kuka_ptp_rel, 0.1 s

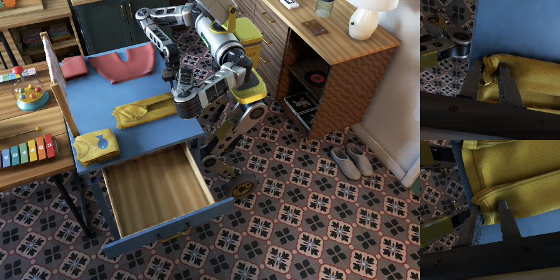R joints 75 38 -97 140 -116 73 12, 251 -46 796, 4 28 -96, 100 3 5, 24. L joints 95 31 -114 140 69 -65 25, 247 59 796, 6 -17 -98, 100 4 5, 25. Torso joints 322. Base. Camera 569 1227 1949, -24 -61 -76, -93 36 0

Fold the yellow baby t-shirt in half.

R: PTP_REL {A1 0.14, A2 -0.36, A3 0.04, A4 -0.25, A5 0.32, A6 0.28, A7 0.03}
R: GRIP(20.3)
L: PTP_REL {A1 -0.01, A2 0.12, A3 -0.06, A4 0.00, A5 -0.17, A6 0.05, A7 -0.11}
L: GRIP(20.6)
